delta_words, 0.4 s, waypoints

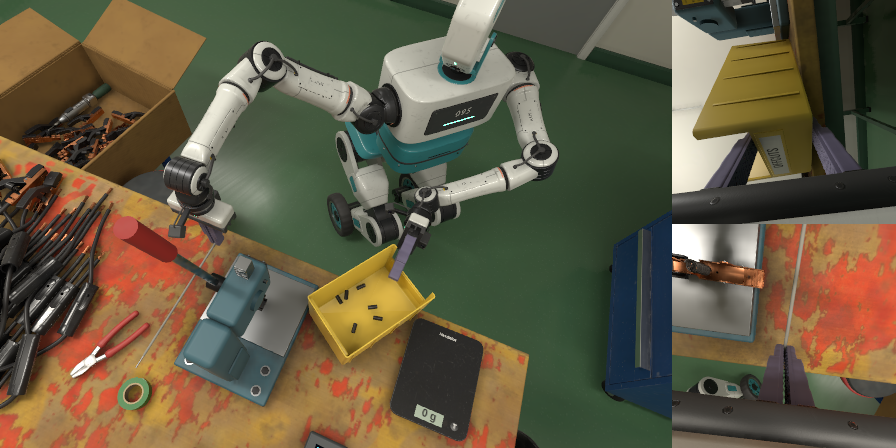R -237 848 405, 0 100 0, -92 0 39, 4. L 190 875 317, -44 0 -90, 0 100 0, 68. Camera 1659, 5 88 47, 100 -6 0

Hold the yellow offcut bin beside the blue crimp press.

R right 0 close 3 L up 31 close 10
